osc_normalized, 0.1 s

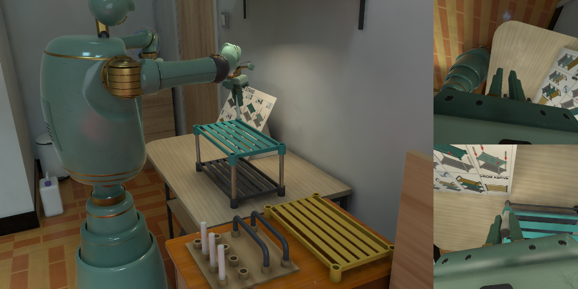R 589 32 268, 17 3 -98, 22 -98 1, 15. L 342 398 311, 1 -1 -100, 100 -8 1, 14. Base. Camera -236 -1413 714, 41 84 -35, 89 -46 -5

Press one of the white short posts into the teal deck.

[-0.001, -0.001, -0.012, 0.000, 0.000, 0.000, 1.00, 0.000, 0.000, 0.000, 0.000, 0.000, 0.000, 0.75, 0.000, 0.000, 0.000]
